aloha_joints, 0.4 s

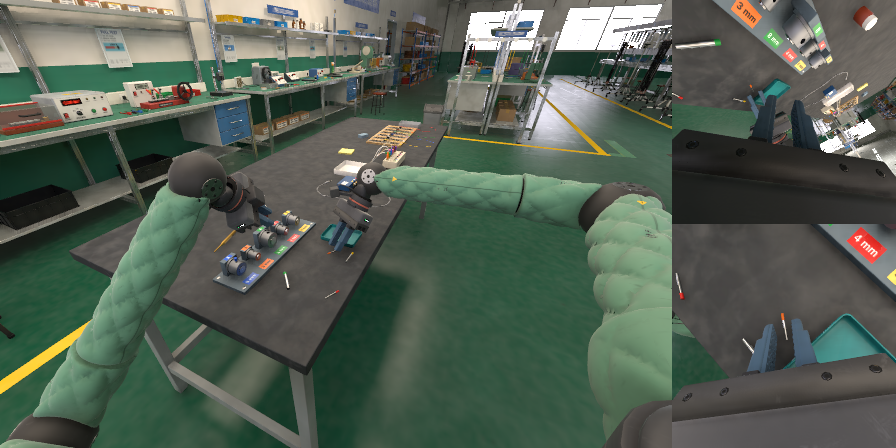R joints 84 63 -89 105 -64 69 -63, 730 -287 25, -9 55 -83, 99 16 0, 20. L joints 50 11 -38 118 45 -98 141, 725 -107 159, 44 -54 -72, 83 -8 56, 20. Torso joints 512. Camera 145 -39 493, 78 -33 -53, -39 -92 0
[0.881, 0.187, -0.656, 2.053, 0.788, -1.710, 2.463, 0.18, 1.475, 1.099, -1.554, 1.840, -1.119, 1.208, -1.100, 0.18, 0.512]

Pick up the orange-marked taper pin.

[0.881, 0.187, -0.656, 2.053, 0.788, -1.710, 2.463, 0.18, 1.462, 1.095, -1.557, 1.839, -1.128, 1.195, -1.103, 0.18, 0.512]
